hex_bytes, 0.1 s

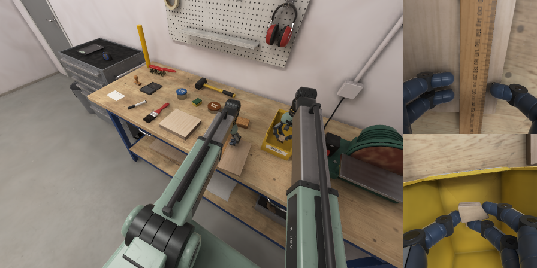R 411 630 556, 1 100 1, -80 0 60, 15, tips 0 -19 145, 12 24 146, -12 3 145. L 140 718 597, 0 100 0, -90 0 44, 41, tips 0 32 130, 12 -26 131, -12 -26 131. Camera 733, 0 74 67, 100 0 0

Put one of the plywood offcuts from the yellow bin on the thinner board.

8B6894778800800800FEE8008008008008008008008008007FF80D777800800800956800800800800800800800800800
